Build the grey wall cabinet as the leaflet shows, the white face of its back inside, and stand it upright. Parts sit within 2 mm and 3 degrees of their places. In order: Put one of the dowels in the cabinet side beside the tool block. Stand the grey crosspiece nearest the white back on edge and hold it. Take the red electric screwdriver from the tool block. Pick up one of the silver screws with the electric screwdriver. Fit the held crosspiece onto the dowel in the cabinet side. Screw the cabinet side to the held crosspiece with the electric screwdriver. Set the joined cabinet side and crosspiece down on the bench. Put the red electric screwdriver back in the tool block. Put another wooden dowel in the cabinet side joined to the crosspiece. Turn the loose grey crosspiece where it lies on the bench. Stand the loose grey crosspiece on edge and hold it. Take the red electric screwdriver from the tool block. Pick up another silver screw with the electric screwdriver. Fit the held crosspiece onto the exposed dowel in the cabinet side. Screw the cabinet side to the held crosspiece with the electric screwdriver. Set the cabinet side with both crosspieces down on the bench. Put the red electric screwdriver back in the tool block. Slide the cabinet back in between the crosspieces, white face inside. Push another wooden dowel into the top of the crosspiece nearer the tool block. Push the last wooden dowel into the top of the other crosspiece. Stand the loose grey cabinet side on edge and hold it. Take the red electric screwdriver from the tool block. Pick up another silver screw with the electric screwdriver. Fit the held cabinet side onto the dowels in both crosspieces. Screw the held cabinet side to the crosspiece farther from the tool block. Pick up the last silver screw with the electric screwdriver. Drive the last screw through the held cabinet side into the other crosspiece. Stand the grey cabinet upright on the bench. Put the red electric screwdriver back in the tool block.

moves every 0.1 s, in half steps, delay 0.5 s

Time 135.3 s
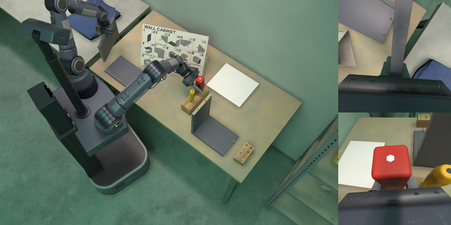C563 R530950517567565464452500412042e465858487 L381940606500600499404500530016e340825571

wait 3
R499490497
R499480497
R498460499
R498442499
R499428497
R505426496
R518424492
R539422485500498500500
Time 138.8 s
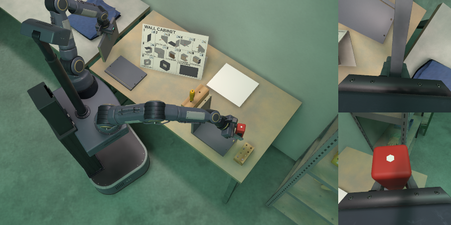C563 R578925427574566485480500402042e467846426 L381940606500600499404500530016e340825571

R496506502
hold
hold
hold
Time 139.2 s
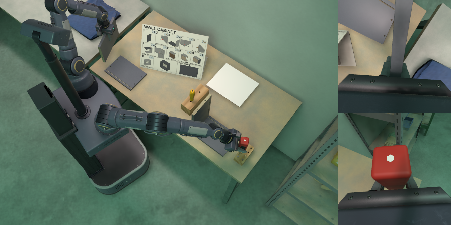C563 R582933415574566487483500401042e470855417 L381940606500600499404500530016e340825571

hold
hold
R495496501
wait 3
R498500499498498499500
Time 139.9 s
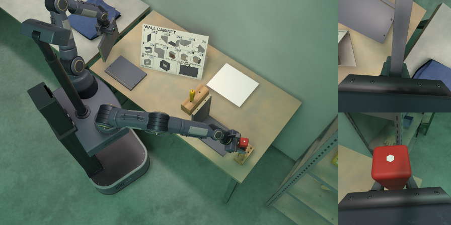C563 R582936415574566487483500401042e471856417 L381940606500600499404500530016e340825571

R497504498
R497508498
R497510498
R498510499
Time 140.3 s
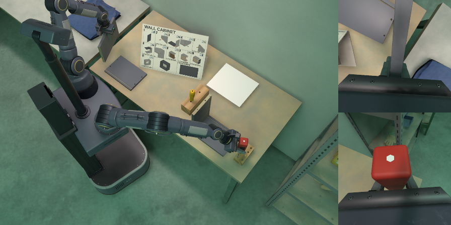C563 R581936415574566487483500401042e471856417 L381940606500600499404500530016e340825571

R497514501
R497520501
R497524501
R497526501
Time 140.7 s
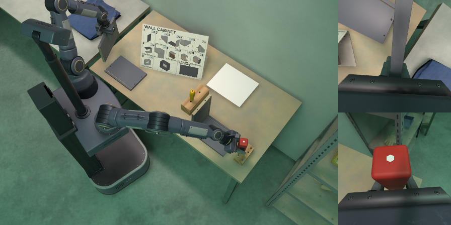C563 R581937415574566487484499401042e471856418 L381940606500600499404500530016e340825571

hold
R498518499
R498508499
R499496497
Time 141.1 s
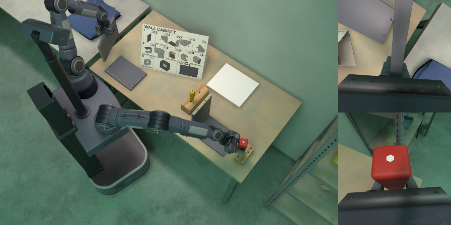C563 R581938415575565487484499401042e472857419 L381940606500600499404500530016e340825571

R498484499
R497472498
R497462498
R497454498
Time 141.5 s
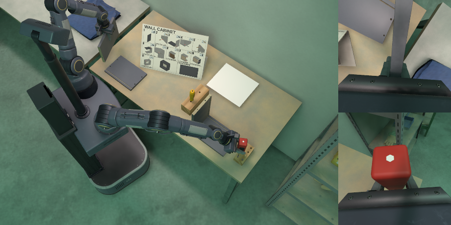C563 R581938415575565487484499401042e472857419 L381941606500600499404500530016e340825571

R497450501
R497448501
R497454501
R497464501
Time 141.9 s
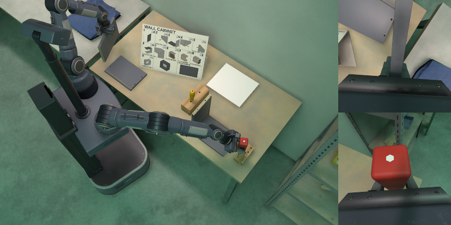C563 R581935415574566487484499401042e471856417 L381940606500600499404500530016e340825571

R498474499
hold
hold
hold
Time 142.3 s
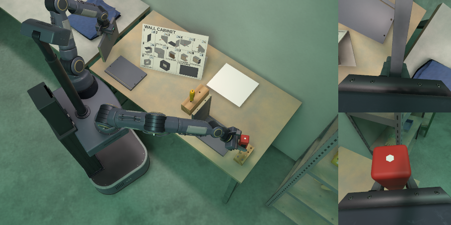C563 R581926415574566487484499401042e468853415 L381940606500600499404500530016e340825571

R497496501
R497498501
R497508501
R497522501
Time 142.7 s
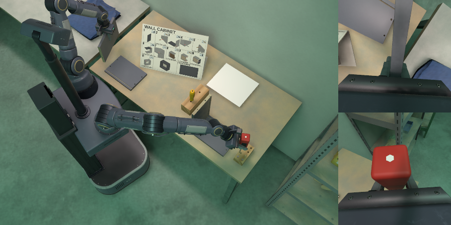C563 R581922415574566487484499401042e466851414 L381940606500600499404500530016e340825571

R497542501500498500500
R497554501
R497546501
R496528502
R496510500
R496502500
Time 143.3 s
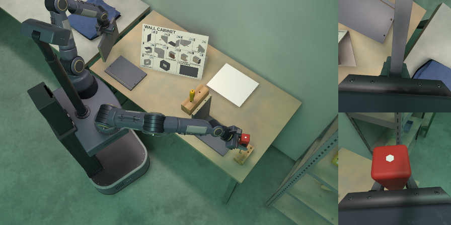C563 R581924415574566487484499401042e467852415 L381940606500600499404500530016e340825571

hold
hold
R497500498
R498504496500502500500
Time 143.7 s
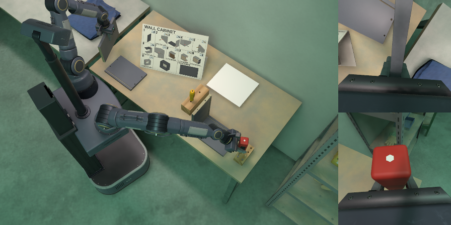C563 R582935415574566488485499401042e470856416 L381940606500600499404500530016e340825571

R498508496
R498508499
R497508501
R497510501
R496512500
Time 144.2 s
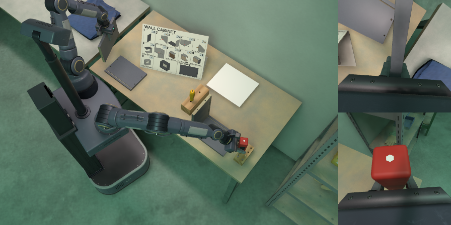C563 R581936415574566488485499401042e471856417 L381940606500600499404500530016e340825571

R496520500
R497528498
R497536498
R498540496
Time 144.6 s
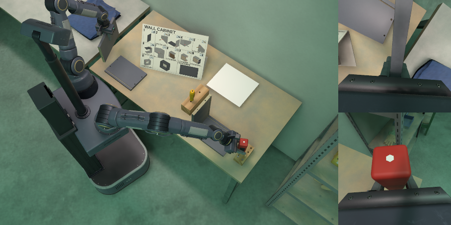C563 R582938415574566487484499401042e472857418 L381940606500600499404500530016e340825571

hold
R499536497
R500528496
R500516496
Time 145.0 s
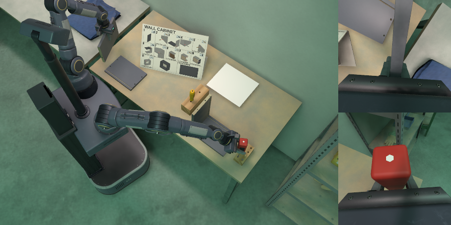C563 R581938415575565487484499401042e472858419 L381940606500600499404500530016e340825571

R499502495
R498492496
R497482498
R497468498
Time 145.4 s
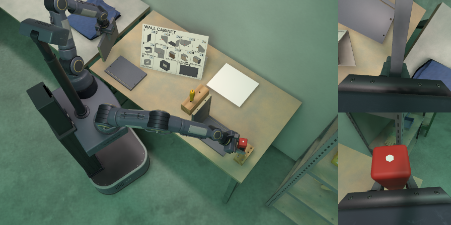C563 R581938415575565487484499401042e472857419 L380941606500600499404500530016e340825571

R497460501
R498456499
R498452499
R498452499
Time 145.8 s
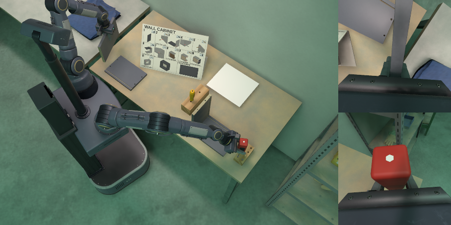C563 R581938415574566487484499401042e472857418 L381940606500600499404500530016e340825571

R497454501
R496468500
R497478498
R497486501
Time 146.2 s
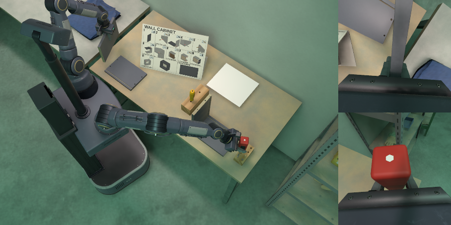C563 R581931415574566487484499401042e469855415 L381940606500600499404500530016e340825571

hold
hold
hold
hold
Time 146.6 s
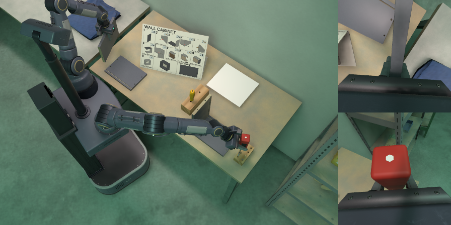C563 R581923415574566487484499401042e467852414 L381940606500600499404500530016e340825571

R498478499 L505488491
R498458499 L513476478
R498448499 L527456458
R496454500 L539440441
R497470501 L546430432
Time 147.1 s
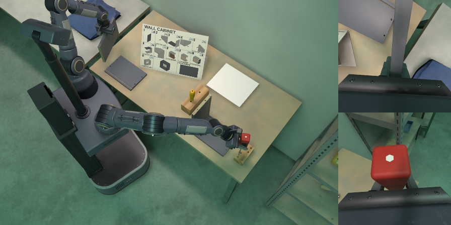C563 R581922415574566487484499401042e466852414 L381940606500600499404500530016e340825571

L546430432
R498496499 L535448448
L523464465
L509484484
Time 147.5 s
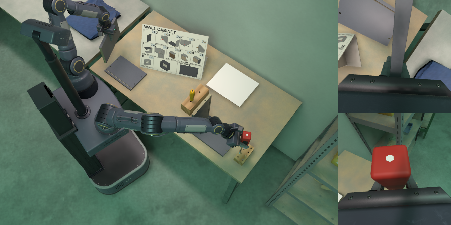C563 R581914415574566487484499401042e465850413 L386934599500600500404500529016e339823567

L500494496
hold
hold
hold
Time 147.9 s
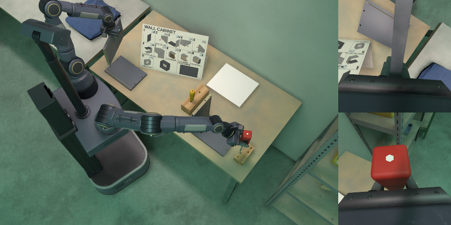C563 R582912415574566487484499401042e464849413 L395921587500600500404500530016e335820560

hold
L496498502
L495498504
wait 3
B500498500
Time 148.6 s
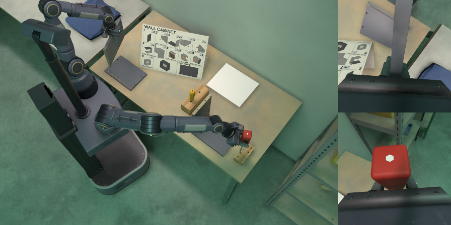C563 R582912415574566487484499401042e464849413 L396920585500600499404500530016e335819559

B499493498
B497484494
B496475491
B495467489
B493459486
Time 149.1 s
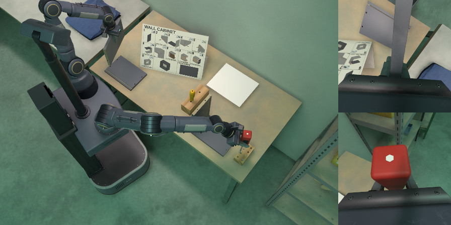C563 R582912415574566487484499401042e464849413 L395921586500600499404500530016e335819559

B492452483
B491445481
B490441480
R497496501 B489436478
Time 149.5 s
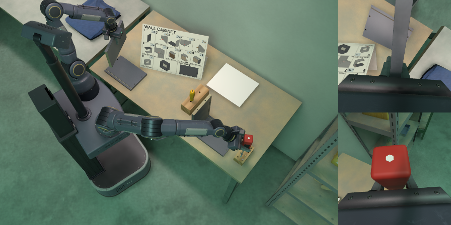C563 R583911406574566486482499402042e466849406 L399921580500600499405500531016e339819554

B488434477
B488433477
B488430476
B488431476
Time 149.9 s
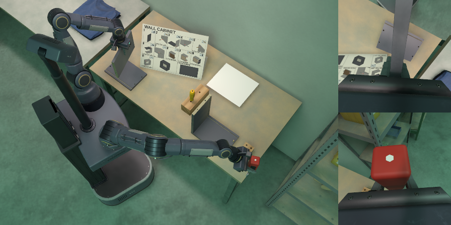C563 R588912377573566482477499403042e471849382 L413921559500600499407500536016e352819536

B489435477
B489438479
B490440480
B491446481
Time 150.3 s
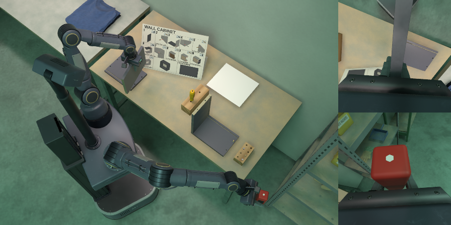C563 R593912335572566478471499404042e476849349 L431921529500600499409500542016e368819511

B492451483
B493458486
B494465488
B495474490
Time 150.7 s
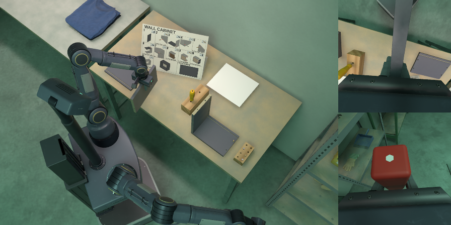C563 R595912292570566473464499407042e479849314 L447921497500600500412500548016e383819483

B497483494
B499492498
hold
hold
